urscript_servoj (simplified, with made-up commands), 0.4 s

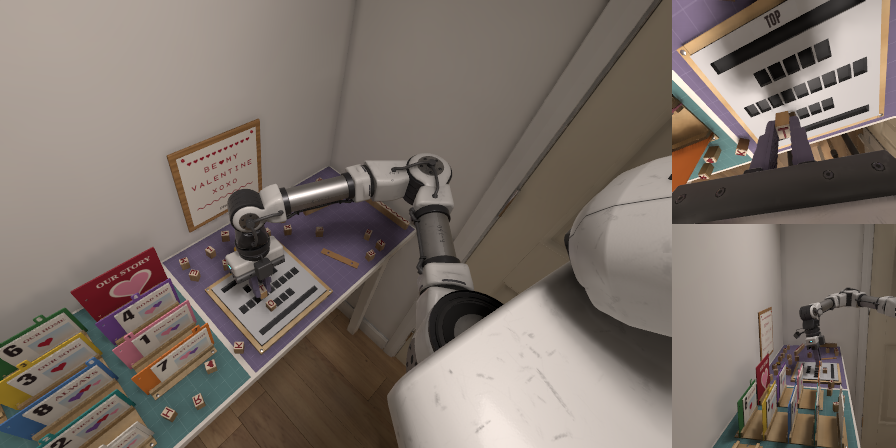R joints 39 97 -94 118 -74 86 -107, 596 142 70, -22 -1 -98, 8 -100 -1, 15. Torso joints 611. Base. Camera 218 287 780, 50 -43 -75, -52 -85 14
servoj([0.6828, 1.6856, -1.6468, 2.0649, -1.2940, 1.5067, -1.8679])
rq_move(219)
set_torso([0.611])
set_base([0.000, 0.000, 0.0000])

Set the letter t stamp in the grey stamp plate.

servoj([0.6702, 1.6596, -1.6915, 2.0302, -1.3577, 1.5239, -2.0731])
rq_move(254)
set_base([0.000, 0.000, -0.0003])
